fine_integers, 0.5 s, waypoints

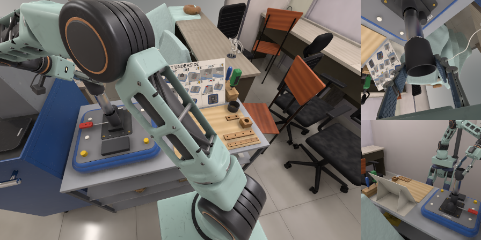R 578 356 390, 56 -31 -77, 49 87 1, 64. Base. Camera -6 117 770, 61 -14 -78, -23 -97 0
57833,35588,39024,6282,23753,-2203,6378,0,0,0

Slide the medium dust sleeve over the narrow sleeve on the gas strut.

57894,35518,20446,6292,23756,-2204,5479,12,10,0
